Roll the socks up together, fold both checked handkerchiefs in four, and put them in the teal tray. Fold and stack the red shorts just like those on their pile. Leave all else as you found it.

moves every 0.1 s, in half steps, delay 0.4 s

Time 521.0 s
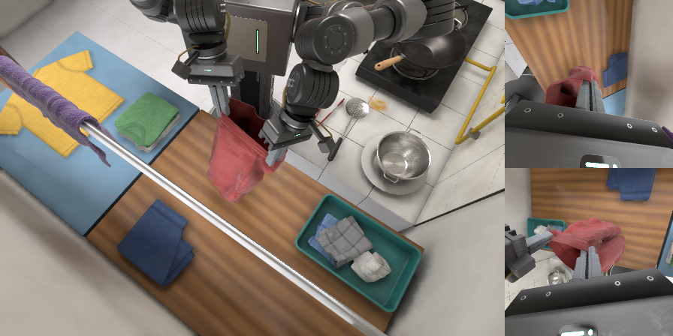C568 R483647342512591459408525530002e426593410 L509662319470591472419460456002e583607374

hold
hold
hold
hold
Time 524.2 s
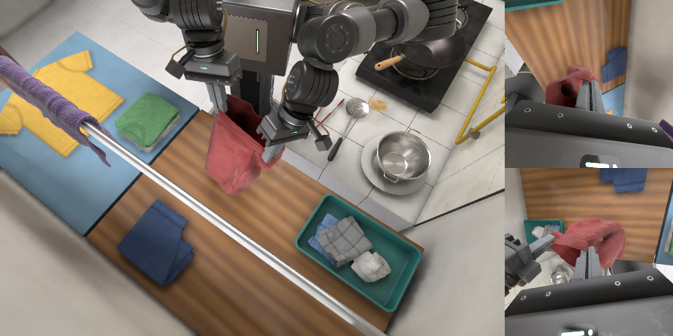C568 R482645343511592463410525535002e427593410 L507662321466590473420457458002e584607374

R498496501
L502502499501500498518
L510510493499498496500
L520522487497496489500
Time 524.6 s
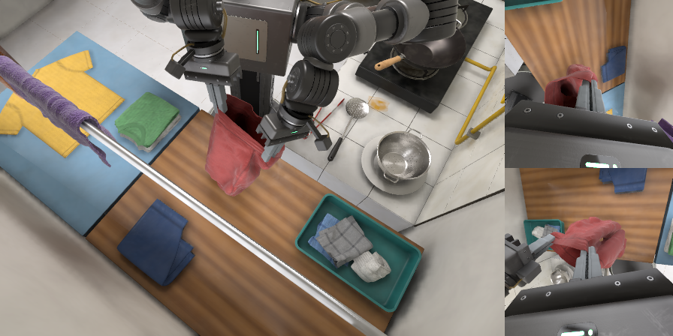C568 R482645343511592463410525535002e427593410 L507661321465590474420457458002e584607374

L522524488497494489500
L510512493
hold
hold
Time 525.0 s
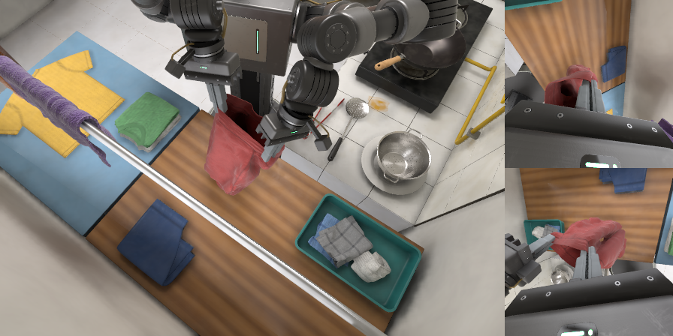C568 R482645343511592463410525535002e427593410 L507662321466590474420457458002e584607374

R498498501
R498496501
R495494503498502499500 L502498501501500498500
R495492503 L504498501499502498500
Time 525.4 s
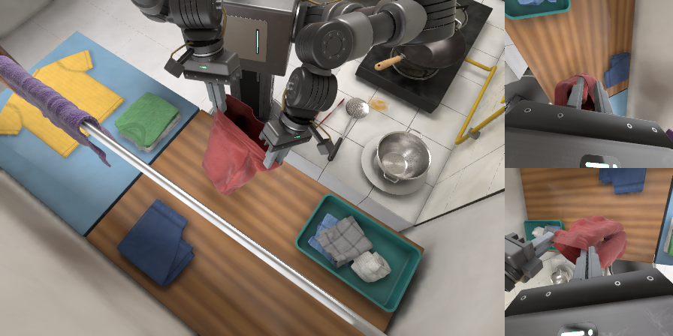C568 R481645343511592463410525535002e427593411 L510665319471591472419461457020e583608373

R495490505 L506498500498504499500
R495488505500502500500 L509496498497508503500
R495488503 L516496496496514507500
R497488503 L521494493494520513500
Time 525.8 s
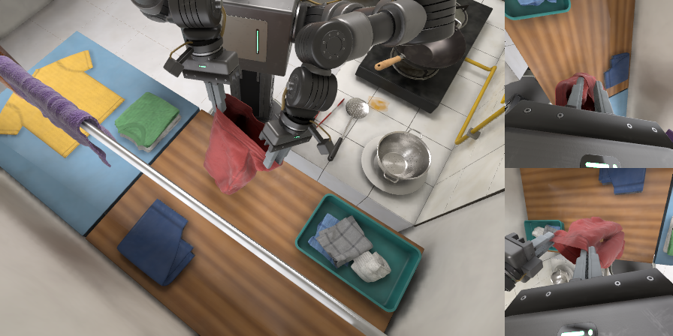C568 R481644343510592462410525536002e426592411 L511665319472592472419461457020e583607373

R497486503 L525494493494526515500
R497486503 L526492491493530517500
R495486505 L525492493495530519500
R495486505e502492515 L525492493495530519500
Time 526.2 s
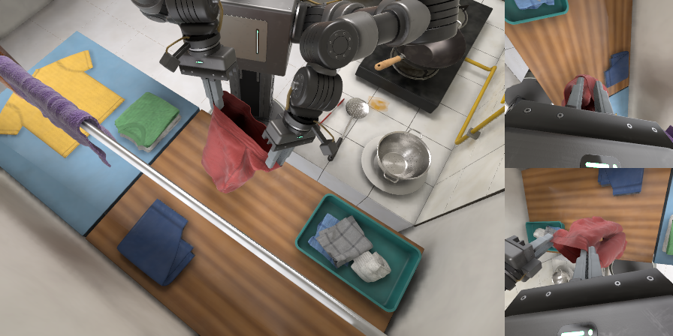C568 R480642344510592462410525536002e427592412 L513664319467590472417458463020e589610374

R495486505e503490518 L524496494495530519500
R495486503e503490518 L520500495495528517500
R495488503e502492513 L515508498498528520500
R495490503 L506516500502528521500
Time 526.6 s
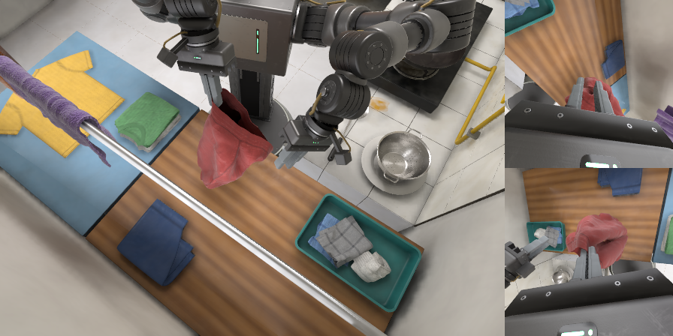C568 R479640344510592462410525536002e427591414 L517663317454585475417448479020e597615375

R495492503 L501526502506528523500
R495494503 L498532506507526521500
R495494503 L498536506509526521500
R497492503 L496536507509526521500
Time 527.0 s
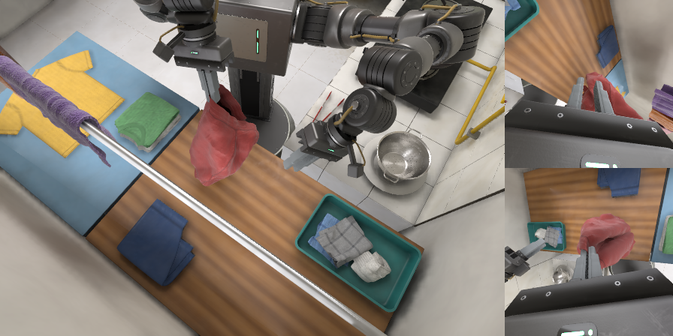C568 R478637345510592462410525536002e427589417 L521663316439578484422438497020e606623375

R497492503 L496536507508526523500
R497494503 L498536508508526523500
R495494503 L498536508510526524500
R497492503 L498534508510528522500
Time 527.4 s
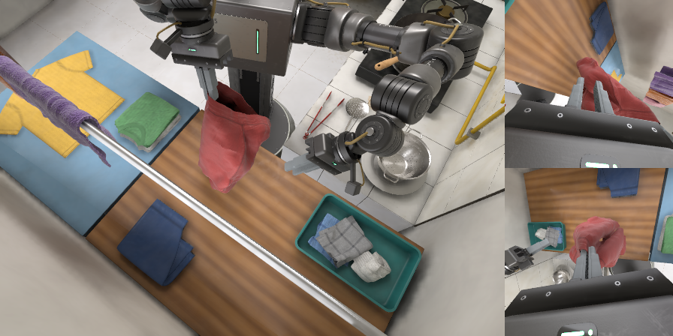C568 R477636346510592462410525536002e427588418 L521669317426567502434426508020e610635371

R495492503 L498534508509526521500
R497494503 L498532508507524519500
R497496503 L498526506506520516500
R498496501 L499520504506516514500
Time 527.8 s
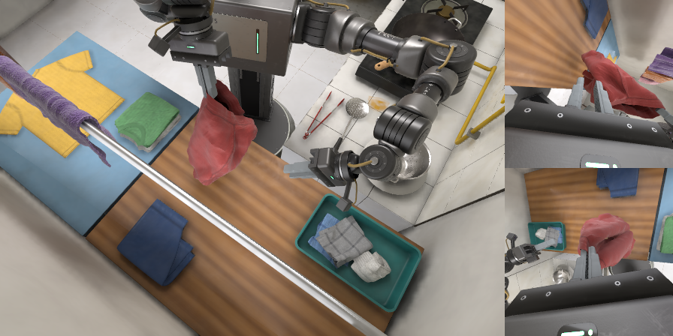C568 R477635346510592462410525536002e427588419 L521676318418554519448416514020e610643367

R498496501 L499514502504510509500
L499508502
L499502502499502502500
hold
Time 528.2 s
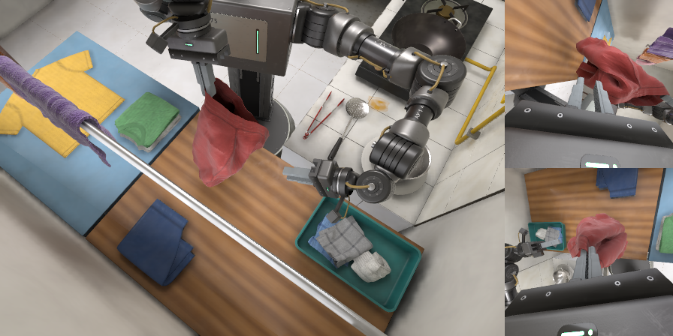C568 R476634346510592462410525536002e427588419 L520682319416544533460410517020e608648363

hold
hold
hold
hold
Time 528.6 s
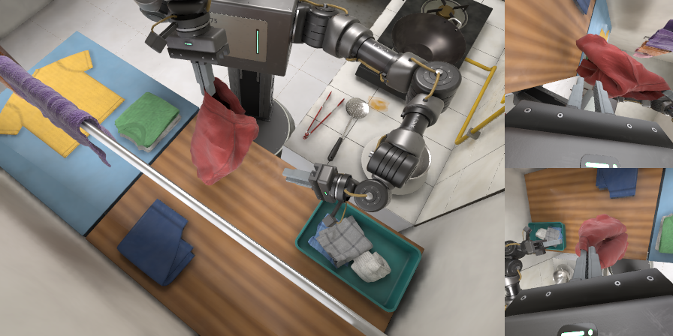C568 R476633346510592462410525536002e427588419 L520684320416539538465408517020e607651362

hold
hold
hold
hold
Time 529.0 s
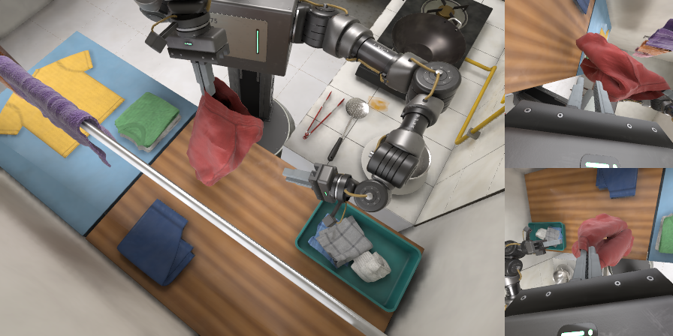C568 R476633346510592462410525536002e427588419 L520684320416539538465408517020e607651362

hold
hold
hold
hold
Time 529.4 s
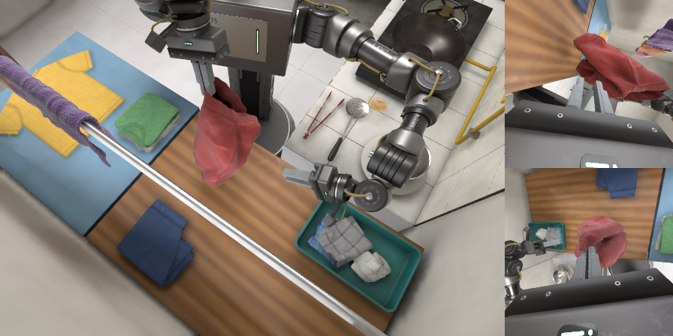C568 R476633346510592462410525536002e427588419 L520684320416539538465408517020e607651362

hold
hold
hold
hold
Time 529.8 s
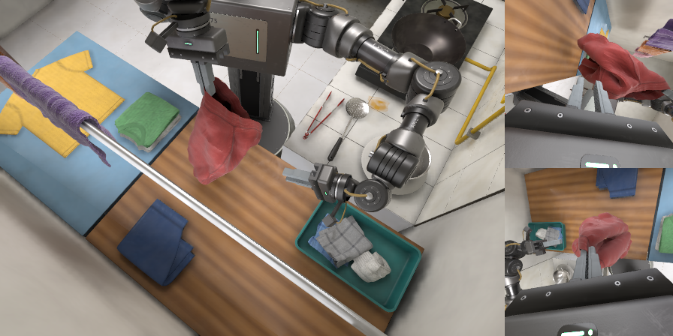C568 R476633346510592462410525536002e427588419 L520684320416539538465408517020e607651362

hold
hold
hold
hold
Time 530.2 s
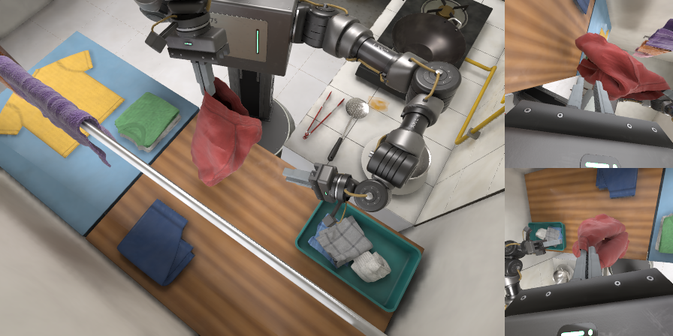C568 R476633346510592462410525536002e427588419 L520684320416539538465408517020e607651362

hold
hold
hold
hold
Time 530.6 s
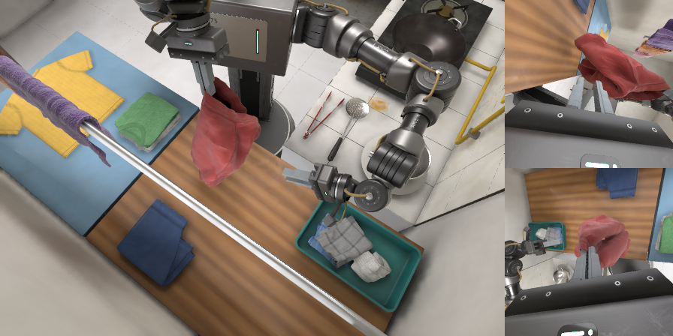C568 R476633346510592462410525536002e427588419 L520684320416539538465408517020e607651362

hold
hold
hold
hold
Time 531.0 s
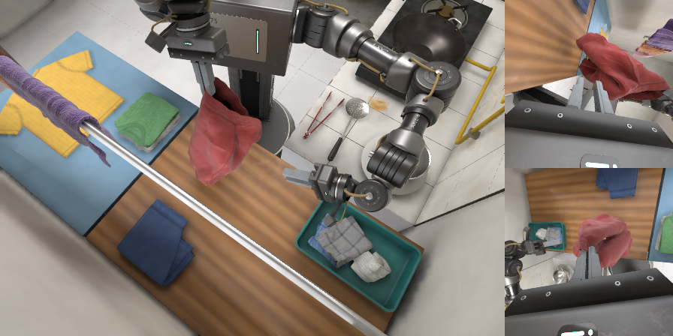C568 R476633346510592462410525536002e427588419 L520684320416539538465408517020e607651362

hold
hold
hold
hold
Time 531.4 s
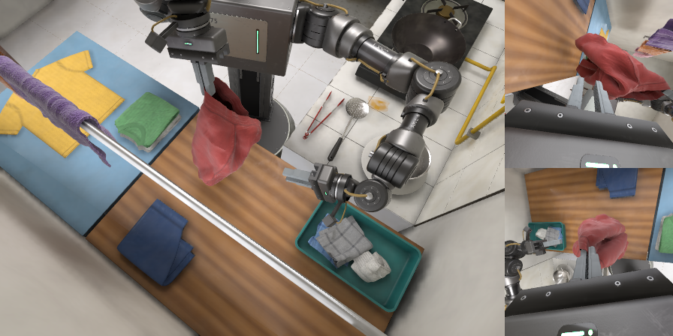C568 R476633346510592462410525536002e427588419 L520684320416539538465408517020e607651362

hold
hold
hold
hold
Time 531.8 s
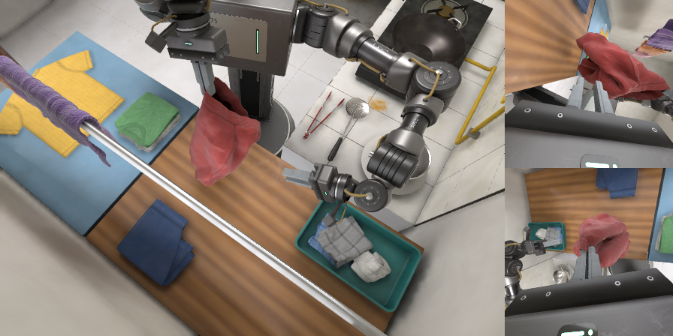C568 R476633346510592462410525536002e427588419 L520684320416539538465408517020e607651362

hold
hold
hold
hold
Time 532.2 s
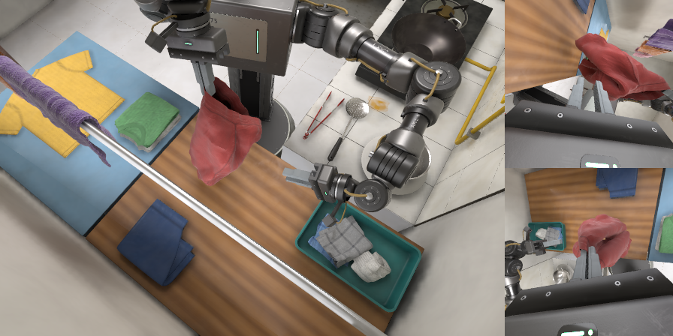C568 R476633346510592462410525536002e427588419 L520684320416539538465408517020e607651362

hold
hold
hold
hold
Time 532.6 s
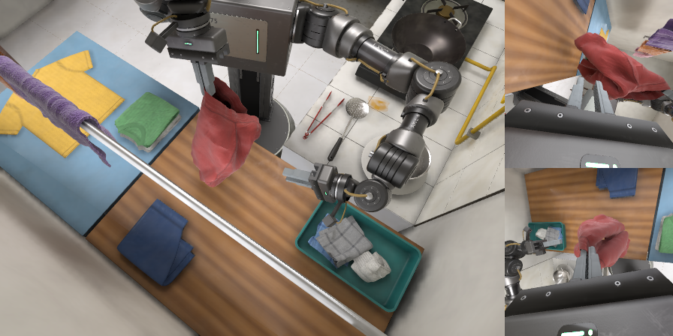C568 R476633346510592462410525536002e427588419 L520684320416539538465408517020e607651362

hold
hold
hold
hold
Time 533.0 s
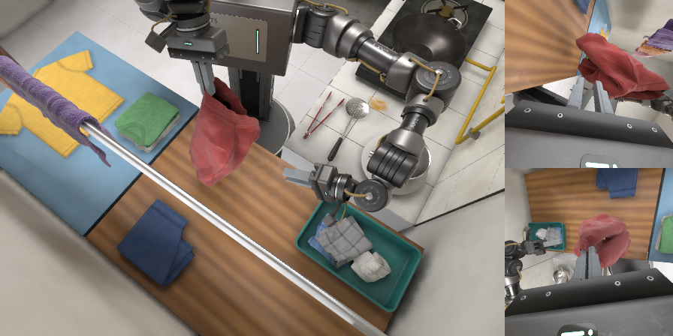C568 R476633346510592462410525536002e427588419 L520684320416539538465408517020e607651362

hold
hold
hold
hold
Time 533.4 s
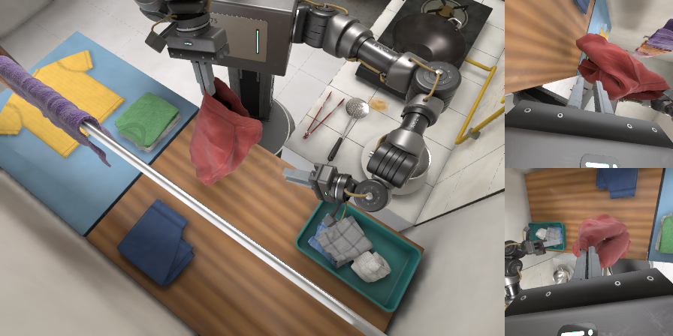C568 R476633346510592462410525536002e427588419 L520684320416539538465408517020e607651362

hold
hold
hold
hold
